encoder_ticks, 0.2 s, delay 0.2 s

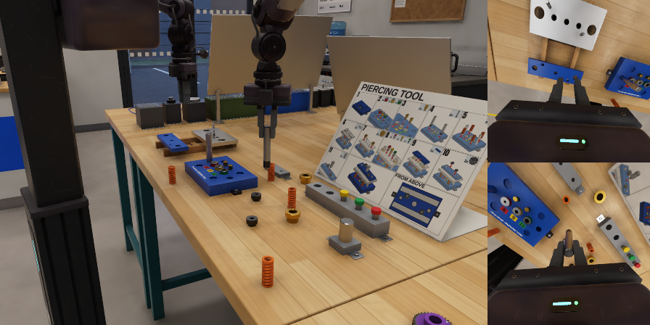R joints 94 45 -117 120 -67 -10 -60, 369 -172 161, 0 0 -100, 67 -74 0, 17. L joints 103 66 -122 123 -70 -6 -35, 368 270 187, 0 -1 -100, 1 -100 1, 21. Torso joints 910. Base. Camera -219 -888 403, 55 77 -33, 81 -58 -1
3119,2565,714,3416,1284,1936,1366,17,3217,2795,661,3448,1257,1976,1651,21,910,0,0,2048

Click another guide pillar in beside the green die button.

3051,2405,743,3466,1262,1868,1575,0,3217,2794,662,3449,1256,1976,1652,21,910,0,0,2048
